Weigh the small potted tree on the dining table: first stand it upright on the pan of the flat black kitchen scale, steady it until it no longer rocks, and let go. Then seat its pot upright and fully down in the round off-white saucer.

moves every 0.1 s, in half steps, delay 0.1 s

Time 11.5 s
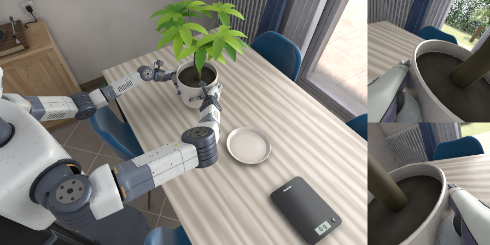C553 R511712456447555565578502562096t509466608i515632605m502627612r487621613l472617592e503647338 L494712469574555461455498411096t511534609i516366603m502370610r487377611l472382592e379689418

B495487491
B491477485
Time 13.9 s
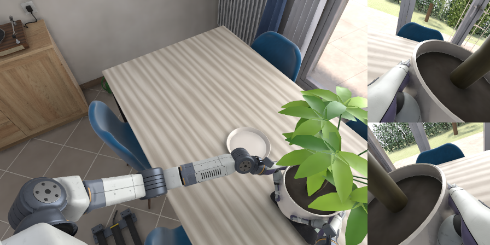C553 R598712315475555580596502528096t509466608i515632605m502627612r487621613l472617592e547647208 L588712333555555436425498434096t511534609i516366603m502370610r487377611l472382592e462689329

R507508542494490494500 L554508464507510502500
R502512546 L548514468
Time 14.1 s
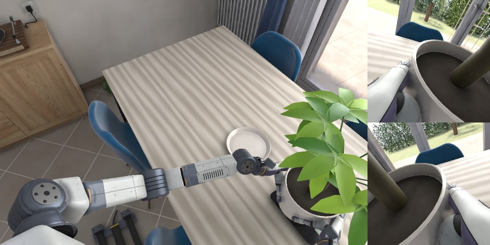C553 R601714315475555580596502528096t509466608i515631605m502627612r487621613l472617592e547647210 L591713333554555436425498434096t511534609i516366603m502370610r487377611l472382592e464688328

R482508543 L528512464
R467506536 L514506458
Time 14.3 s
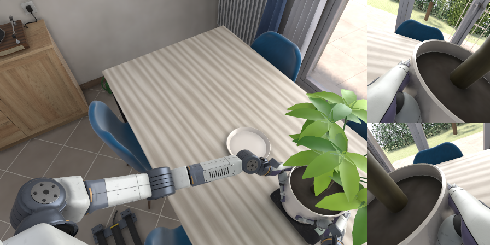C553 R604717316475556579596503528096t509466608i515631605m502627611r487621613l472617592e545647218 L594717334554554435425497434096t511534609i516366603m502370610r487377611l472382592e469684327

R464500532e490508526 L511498455
R465498534e491508524 L511496456
